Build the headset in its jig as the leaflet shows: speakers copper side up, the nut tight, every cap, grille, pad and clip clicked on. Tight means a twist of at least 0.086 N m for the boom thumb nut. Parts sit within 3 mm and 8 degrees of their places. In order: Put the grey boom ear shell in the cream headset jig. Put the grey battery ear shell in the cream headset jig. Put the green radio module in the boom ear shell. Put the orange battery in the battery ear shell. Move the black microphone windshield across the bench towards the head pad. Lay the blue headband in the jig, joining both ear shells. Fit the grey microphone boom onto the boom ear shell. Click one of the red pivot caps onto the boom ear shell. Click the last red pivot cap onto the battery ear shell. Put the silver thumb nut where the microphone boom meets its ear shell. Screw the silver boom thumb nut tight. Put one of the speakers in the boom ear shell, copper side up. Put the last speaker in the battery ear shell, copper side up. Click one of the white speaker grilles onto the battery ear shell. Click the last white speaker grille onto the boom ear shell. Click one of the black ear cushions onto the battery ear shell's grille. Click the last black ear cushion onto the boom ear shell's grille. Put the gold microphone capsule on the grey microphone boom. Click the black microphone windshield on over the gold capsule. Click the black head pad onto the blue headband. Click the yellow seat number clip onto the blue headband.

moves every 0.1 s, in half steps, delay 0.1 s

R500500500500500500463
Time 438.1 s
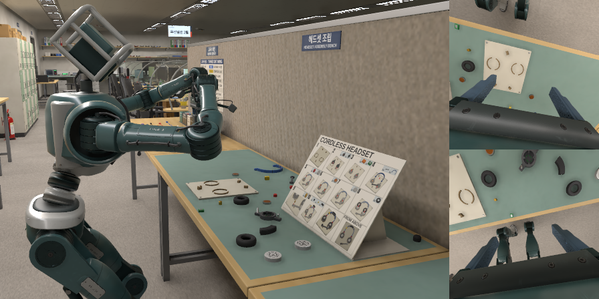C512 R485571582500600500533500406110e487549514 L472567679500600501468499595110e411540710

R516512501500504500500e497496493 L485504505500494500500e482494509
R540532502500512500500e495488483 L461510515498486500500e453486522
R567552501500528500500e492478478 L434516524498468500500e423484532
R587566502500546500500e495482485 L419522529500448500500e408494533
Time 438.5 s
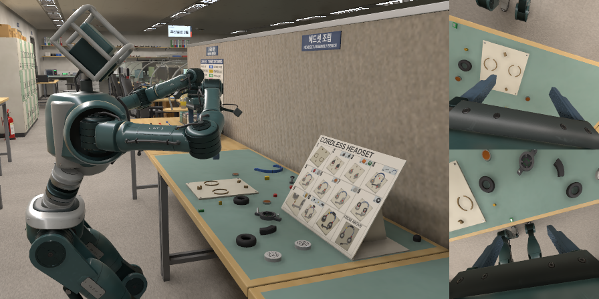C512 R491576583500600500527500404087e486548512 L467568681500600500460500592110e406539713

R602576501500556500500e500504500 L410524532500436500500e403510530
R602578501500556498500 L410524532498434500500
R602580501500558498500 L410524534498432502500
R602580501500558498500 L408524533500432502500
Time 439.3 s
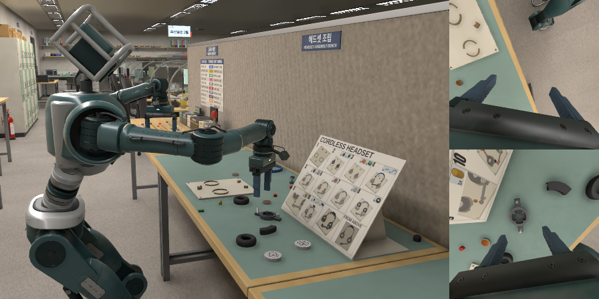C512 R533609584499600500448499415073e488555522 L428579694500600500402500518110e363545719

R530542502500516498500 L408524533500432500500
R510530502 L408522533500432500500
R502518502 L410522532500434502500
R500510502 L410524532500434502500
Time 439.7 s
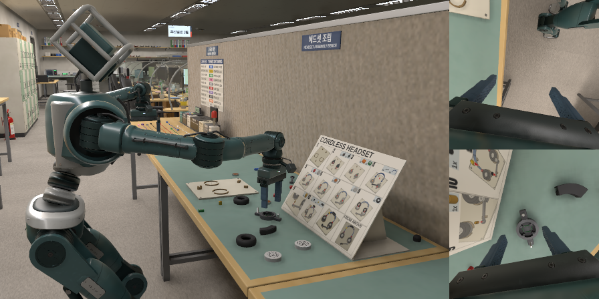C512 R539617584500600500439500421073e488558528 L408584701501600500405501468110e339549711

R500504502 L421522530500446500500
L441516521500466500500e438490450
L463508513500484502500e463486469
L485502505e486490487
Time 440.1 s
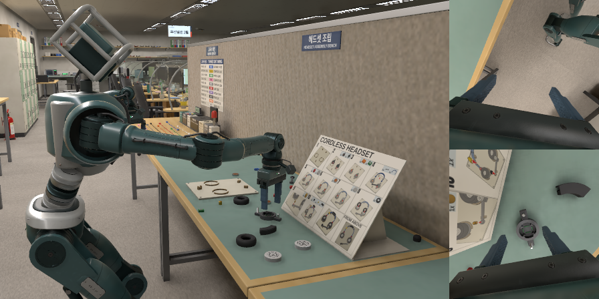C512 R539618584500600500439500421073e488559528 L393588706501600500422500438110e321549699

hold
L502500500502500500500
hold
L500500500
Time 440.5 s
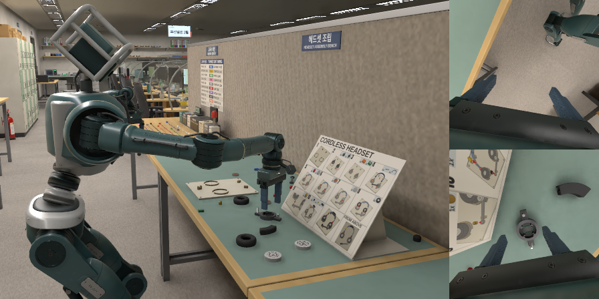C512 R539618584500600500439500421073e488559528 L392588707500600500422500437110e319548697

hold
R500500500
hold
R494506499
R484516497500498500500
R484526497
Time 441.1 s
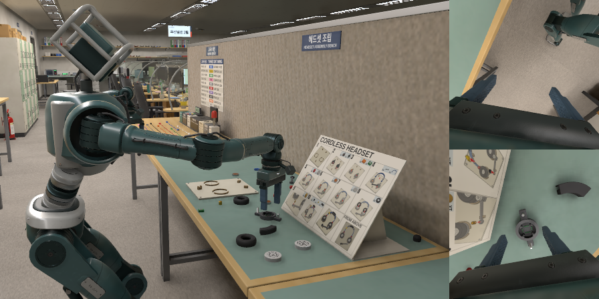C512 R538619584500600500439500421073e488559528 L392588707500600500422500437110e319548697

R492534499
R498534500
R500526500
R500514500
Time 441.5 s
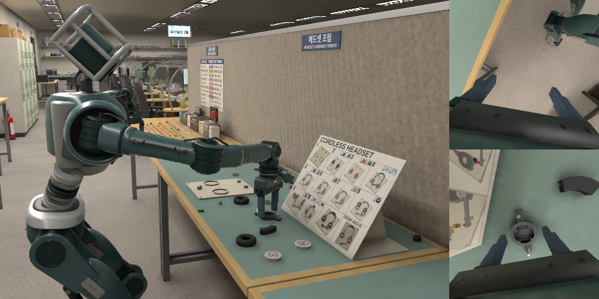C512 R536625584500600500440500420073e487562526 L392588707500600500422500437110e319548697

hold
R500502500
R500500500500500500474
hold
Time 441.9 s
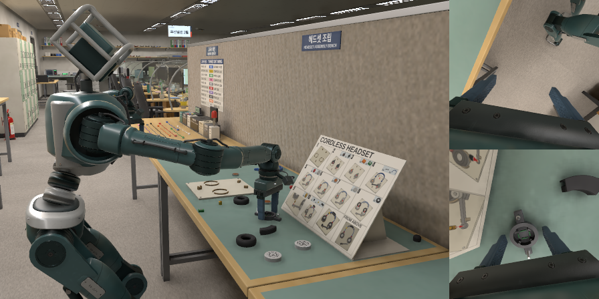C512 R536627584500600500440500420073e487563526 L392588707500600500422500437110e319548697

R500500500
hold
hold
hold
hold
R500500500500500500490
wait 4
R500482500
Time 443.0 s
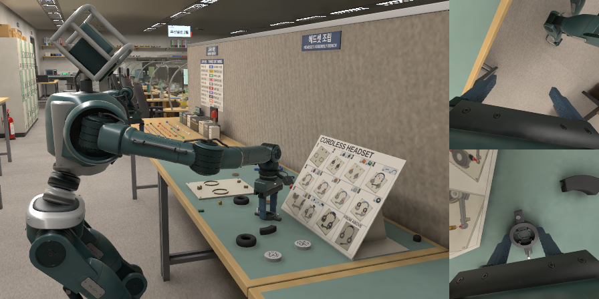C512 R536627584500600500440500420055e487563527 L392588707500600500422500437110e319548697

R500460502500498500500
R494444511500494500500
R485442528500486500500
R462456562500472500500
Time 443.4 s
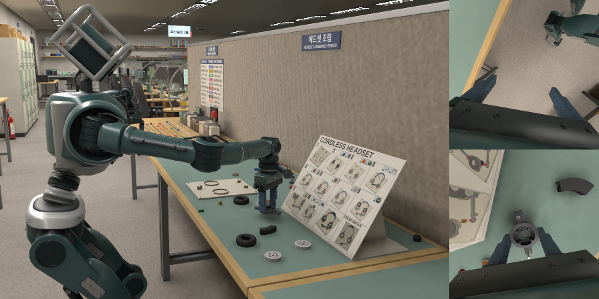C512 R536620584500600500441500419055e488560526 L392588707500600500422500437110e319548697

R444472593500460502500
R435488608500454502500
R432496611500452500500
R432500609500454500500
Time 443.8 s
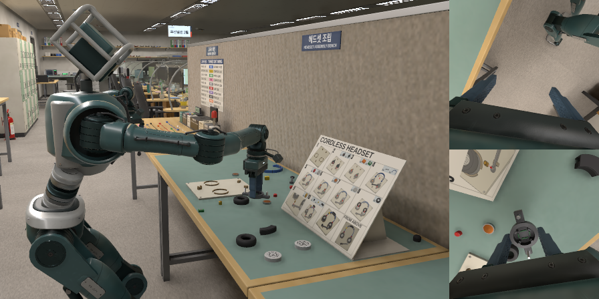C512 R525613602500600500465500406055e489557536 L392588707500600500422500437110e319548697

R432500611502454500500
R432500609502454500500
R433502607500454500500
R432506609500454500500
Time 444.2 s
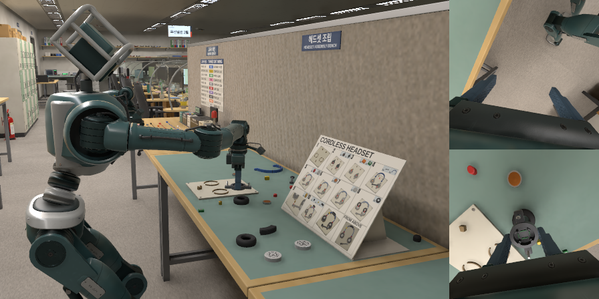C512 R510613625500600500500500400055e486557554 L392588707500600500422500437110e319548697

R437510604502458500500
R456522573502468500500
R474534540500482498500
R491532515500492498500
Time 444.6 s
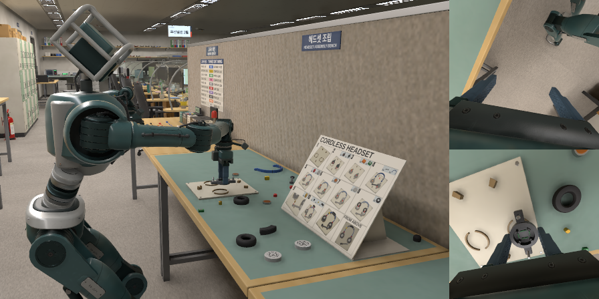C512 R497615646499600500530500405055e478558573 L392588707500600500422500437110e319548697

R497524504
R502514500
R502508500
R500502500
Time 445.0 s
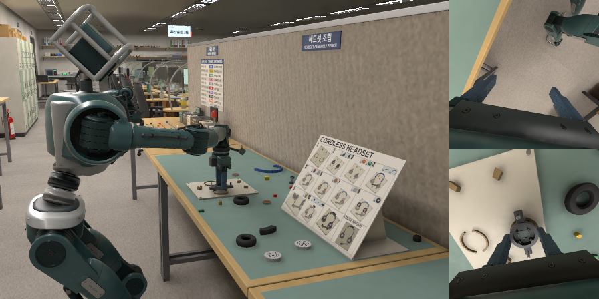C512 R496621648500600500533500406055e476560575 L392588707500600500422500437110e319548697

hold
hold
hold
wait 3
R498506498
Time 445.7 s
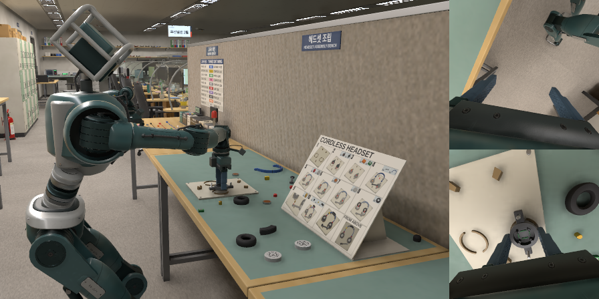C512 R496621648500600500533500406055e476560575 L392588707500600500422500437110e319548697

R495510495
R494512497
R498510500
R500510500
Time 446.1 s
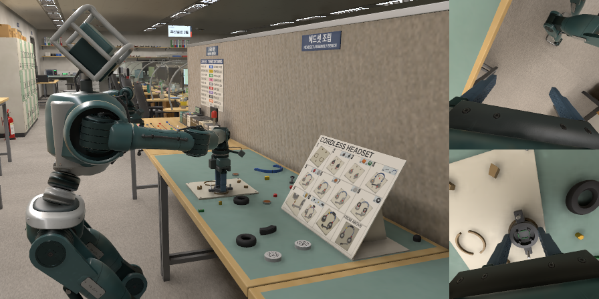C512 R495623647500600500533500406055e476561574 L392588707500600500422500437110e319548697

R500510500
R500508500
hold
hold
R500502500500500500511
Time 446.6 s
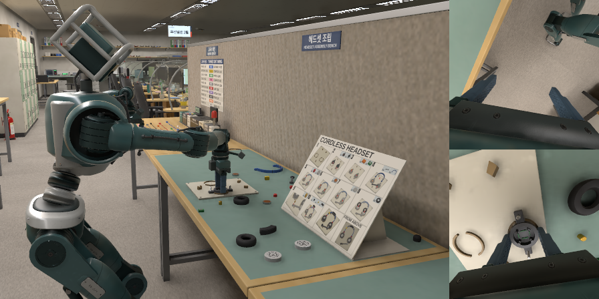C512 R495625647500600500533500406055e476562575 L392588707500600500422500437110e319548697

hold
hold
hold
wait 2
R500476500 L532502494500492500463
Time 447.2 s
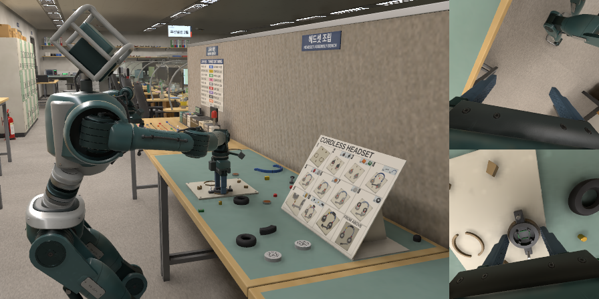C512 R495625648500600500533500406066e476562575 L392588707500600500422500437110e319548697

R500452498500502500500 L567504488500482500500
R501442486500506500500 L599506482498464500500
R499446463500512500500 L618508478498450500500
R498460424500522500500 L629508474500442500500
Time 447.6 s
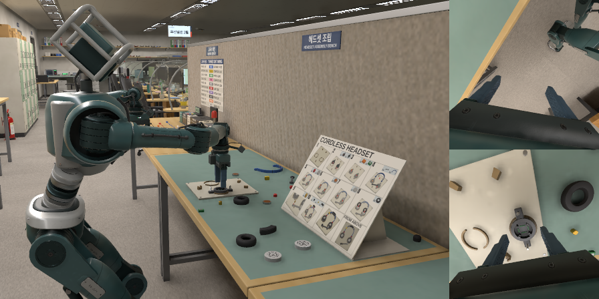C512 R495617646500600500531500405066e478558573 L404589705500600500432500427089e331546707

R496478391500532502500 L629506474500442500500
R494492373500538502500 L629506476500442500500
R492500370500538502500 L626506477500442498500
R490502370500538502500 L627508475500440498500e635506509
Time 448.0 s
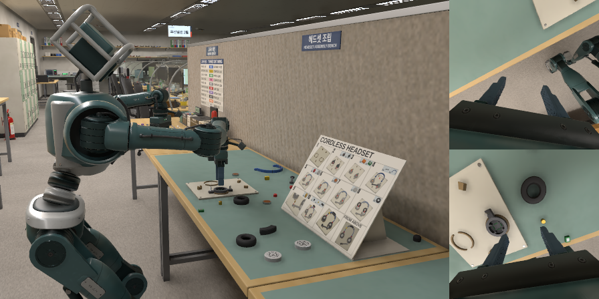C512 R494611626501600500510500401066e487557550 L432590700499600500468500405073e361548719

R492502370500538502500 L629506476500440498500e633502495
R492502370498538502500 L628506478500442498500e627502484
R492502372498538502500 L626508477500442500500e623502473
R492500372500538502500 L626506477500442500500
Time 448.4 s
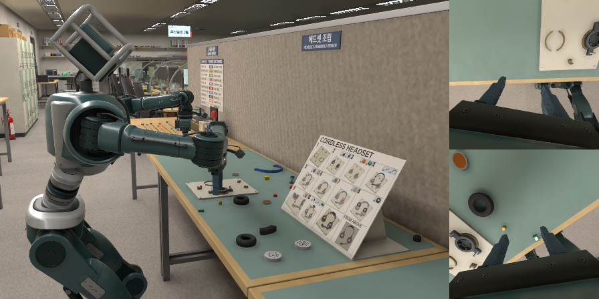C512 R493611598501600501482501402066e488558522 L460592694500600500512500401073e390549718

R492502370500538502500 L628506478502442498500
R492502372498538502500 L626506479502442498500
R492500372498538502500 L626506479502442498500
R490498380500536502500 L620506480500446498500
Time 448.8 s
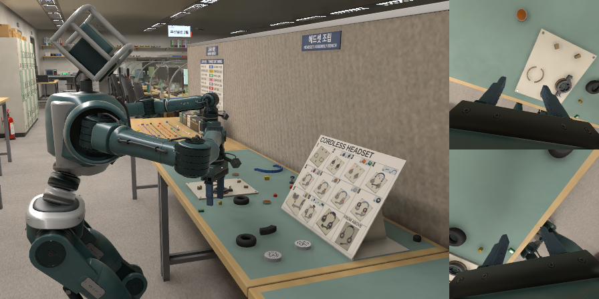C512 R492611571500600500456501410066e479557496 L487593689499600500552500415073e416549708

R488496392500532500500 L609506482500450498500
R481488395498532500500 L594504487502460498500
R470476388498534502500 L575504492502472498500
R456466388500536502500 L548500495502484498500
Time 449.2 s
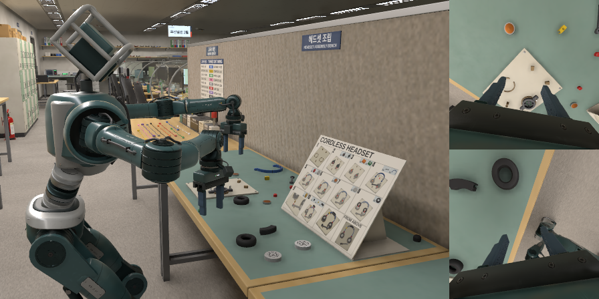C512 R489610546501600500434501424066e462553475 L511595685499600499579501439073e437548689

R445456392500538500500 L522500502
R440450399498538500500
R439448403498538502500 L501500506500500498500
R439448403500538502500e362484474
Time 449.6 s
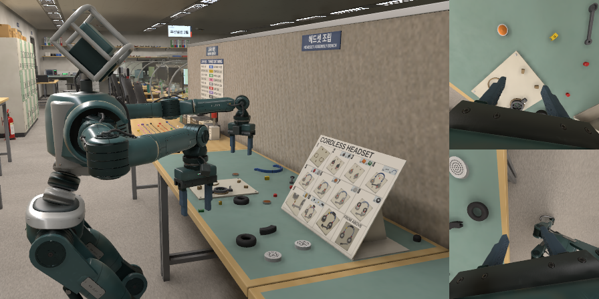C512 R479601523501600500416501445066e435547460 L517595684499600500583501444073e443546680

R439448401500536502500e358494485 L500498500
R439450403500536502500e367496501
R439448401500538500500
R438448401500538500500e377480527
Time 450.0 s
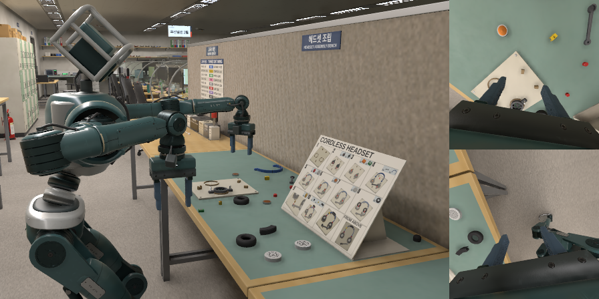C512 R466590501500600500404500471066e405544457 L517595684500600500583500444073e442546680

R439448401500538502500
R445452412498532502500
R459464435498520502500
R477480459500510502500
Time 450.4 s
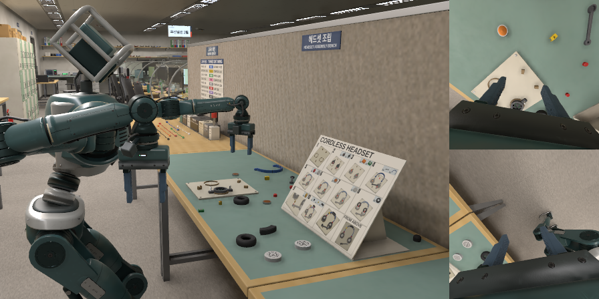C512 R453579481500600500400500497066e381541463 L517595684500600500583500444073e442547680

R491492482
hold
hold
hold
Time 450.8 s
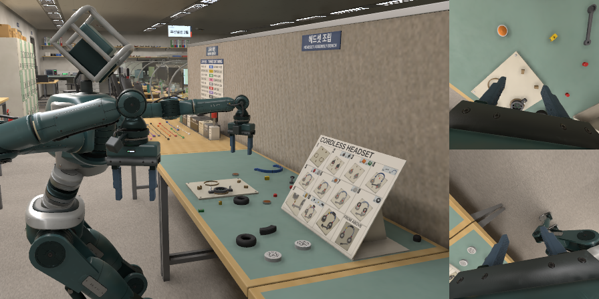C512 R450576476500600501400500502066e378541465 L517595684500600500583500444073e442547680

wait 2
B502498500
B506494500
B510488500
B514484499
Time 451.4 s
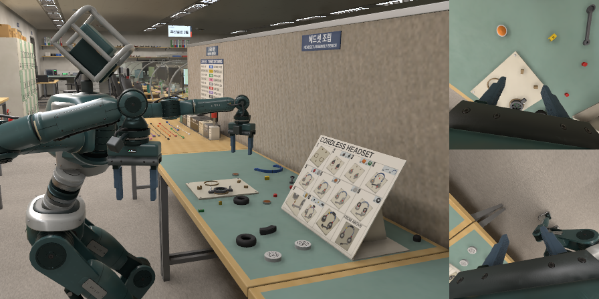C512 R451576475500600500400500502066e379541464 L518595684500600500583500444073e444547679

B517480499
B520476499
B524472500
B527469499
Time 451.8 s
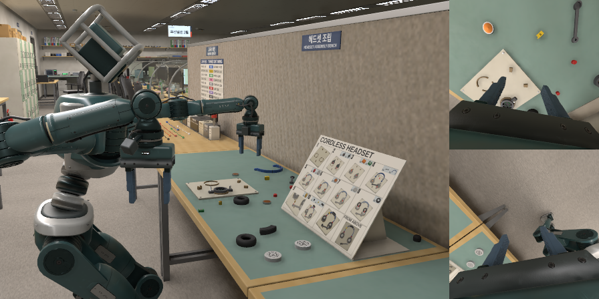C512 R460576469500600500400500502066e388541458 L528595678500600500583500444073e453547674

B529467499
B530466499
R500500500 B531464499
B532462499
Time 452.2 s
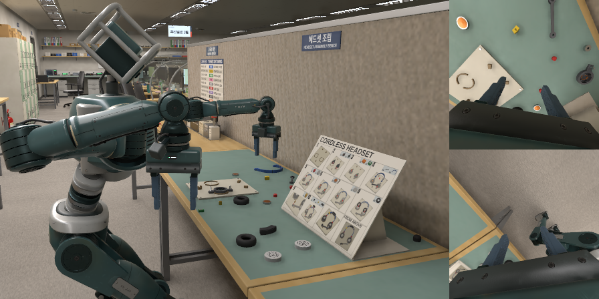C512 R476576460500600500400500502066e404541449 L544595668500600500583500444073e470547664

B533462499
B533462499
B532464499
B531464499
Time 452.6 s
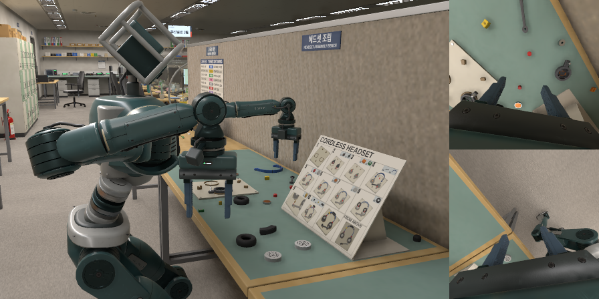C512 R494576448499600500400499503066e422541438 L563595657500600500583500444073e488547653

B529467499
B526469499
B524472499
B521476499
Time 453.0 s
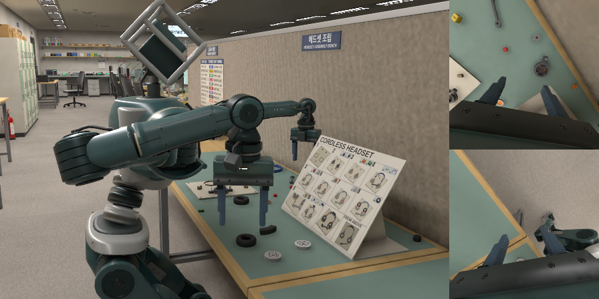C512 R511576438499600500400499503066e439541428 L580595646500600500582500443073e506547643

B518479499
B514483499
B511488500
B507493500
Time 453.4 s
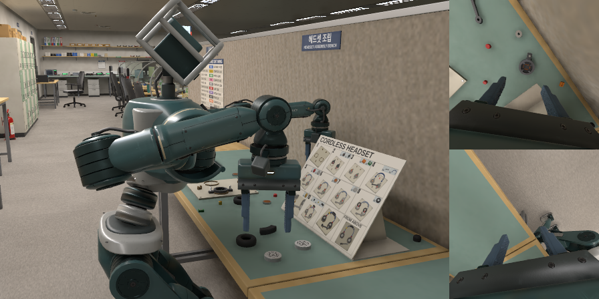C512 R521576432499600500400499503066e449541422 L591595640500600500582500443073e516547636

hold
hold
hold
R500504500 L500504500
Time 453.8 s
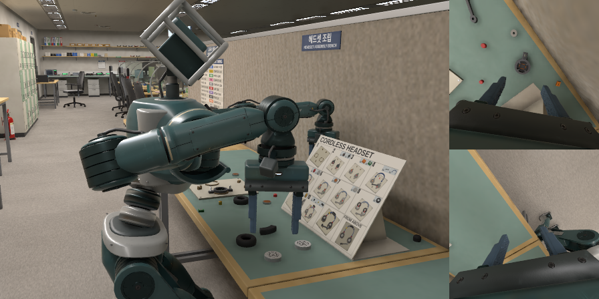C512 R523576431499600500400499503066e451541420 L593595638500600500582500443073e518547635

R500518500e500518500 L500518500e500518500
R500536500e500536500 L500536500e500536500
R500546500e500544500 L500548500e500546500
R500548500e498540502 L500548500e500544502
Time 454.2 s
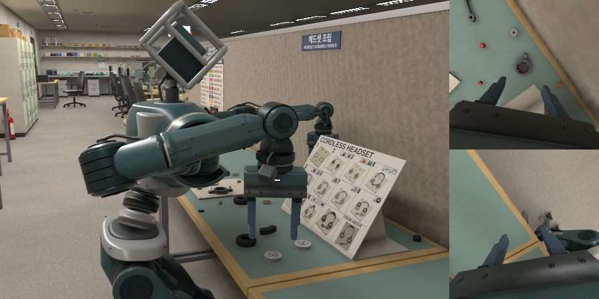C512 R523580431500600500400500503066e451545421 L593599639500600500582500443073e518551635

R500542500e500540500 L500542500e500542500
R500528500e504538499 L500528500e500534498
hold
hold
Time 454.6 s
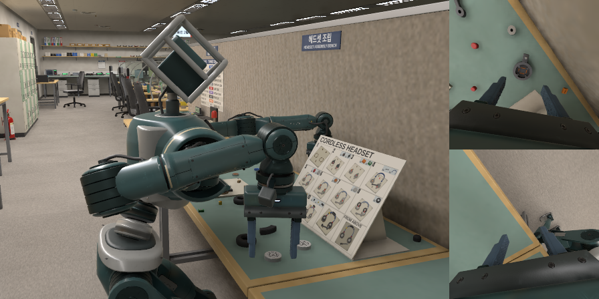C512 R523589431500600500400500503066e451554420 L593608638500600500582500443073e518559635

hold
hold
hold
L499518504
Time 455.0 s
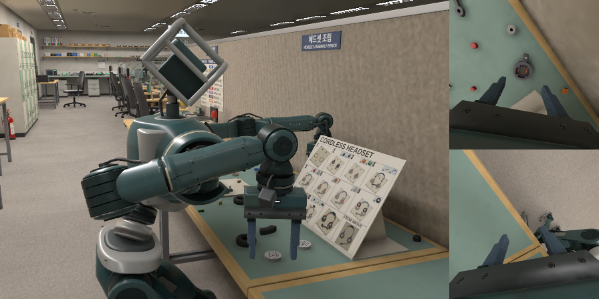C512 R523589431499600500400499503066e451554420 L593608638500600500582500443073e518560635

L499534508
L497538507500498500500
L497532506
L500526502
